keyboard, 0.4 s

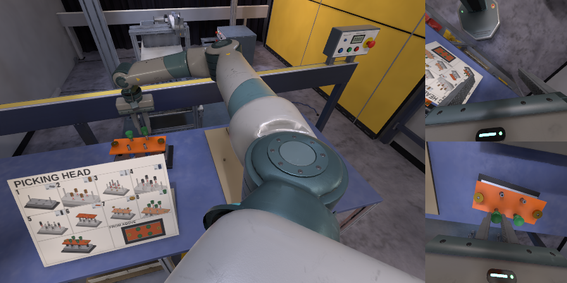R -292 567 641, -1 100 7, -97 0 -23, 27. L -464 352 -15, 0 100 0, -46 0 -89, 128. Base. Head -62 45. Camera 719, 0 70 71, 100 0 0

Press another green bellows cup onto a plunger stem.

R> d1 f12 x27
